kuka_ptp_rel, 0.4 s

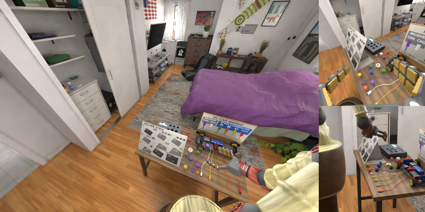R joints 62 5 36 122 73 61 22, 393 -182 285, 68 49 -54, 56 -83 -3, 132. Torso joints 260. Base. Camera 58 189 1021, 76 0 -65, 0 -100 0

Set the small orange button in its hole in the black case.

PTP_REL {A1 -0.05, A2 5.72, A3 7.95, A4 -3.28, A5 6.55, A6 -3.94, A7 -12.52}
GRIP(90.3)
